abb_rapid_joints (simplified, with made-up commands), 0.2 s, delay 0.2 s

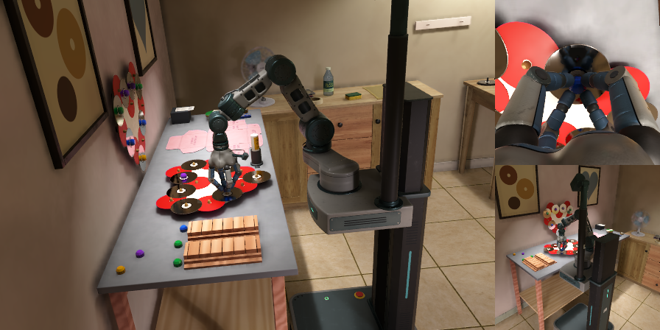R joints 73 -78 21 110 0 49 -13, 472 -124 58, 0 0 -100, 95 32 0, 20, tips 0 -20 157, 21 0 157, 0 19 157, -18 0 157. Torso joints 583. Base. Camera 390 1329 793, -1 -91 -41, -100 5 -9
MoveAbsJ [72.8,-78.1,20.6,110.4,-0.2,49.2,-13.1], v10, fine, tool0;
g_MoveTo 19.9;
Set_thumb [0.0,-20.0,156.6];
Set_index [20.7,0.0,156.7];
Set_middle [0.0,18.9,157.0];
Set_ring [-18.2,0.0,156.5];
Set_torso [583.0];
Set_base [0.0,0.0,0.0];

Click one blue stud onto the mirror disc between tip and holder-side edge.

MoveAbsJ [72.8,-78.0,23.0,111.5,-0.2,45.7,-13.2], v50, fine, tool0;
g_MoveTo 4.9;
Set_thumb [0.0,-3.3,147.8];
Set_index [-5.9,0.0,140.8];
Set_middle [1.0,-7.9,141.1];
Set_ring [6.6,0.0,141.6];
Set_base [0.2,0.0,0.0];
